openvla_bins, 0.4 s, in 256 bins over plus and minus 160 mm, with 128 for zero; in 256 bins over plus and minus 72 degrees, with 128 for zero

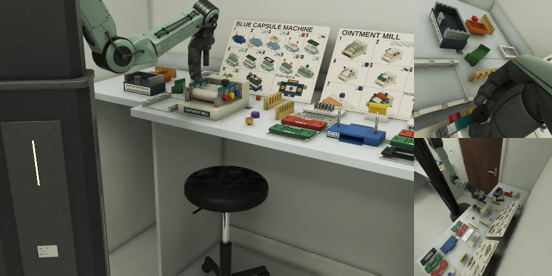R -37 -221 1770, 1 94 35, -12 -35 93, 28, tips 19 33 149, 31 80 150, 8 80 150, -14 48 80. Base. Camera 533, -1 -94 -35

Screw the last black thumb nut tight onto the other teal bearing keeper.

128 128 128 128 127 128 62 128 128 128 128 128 128 128 128 128 128 128 128 128 128 128
